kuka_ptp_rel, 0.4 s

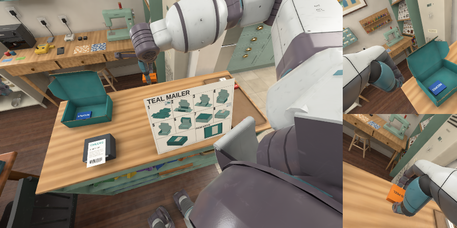R joints 111 58 -111 126 52 -83 102, 603 -253 215, -1 0 -100, 88 -47 0, 44, tips 21 24 153, 30 88 155, 6 88 154. L joints 66 50 -40 85 87 -67 -14, 784 296 279, 2 -24 -97, -78 61 -17, 0, tips 15 -53 152, 26 -62 154, 9 -56 79. Torso joints 558. Base. Head -36 56. Camera 100 -41 646, 46 -33 -83, -58 -81 0

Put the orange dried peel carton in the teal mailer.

R: PTP_REL {A1 -2.22, A2 -11.90, A3 1.53, A4 -4.00, A5 1.00, A6 -2.13, A7 5.70}
R: GRIP(28.8)
L: PTP_REL {A1 0.03, A2 0.08, A3 0.05, A4 0.16, A5 0.00, A6 -0.01, A7 0.08}
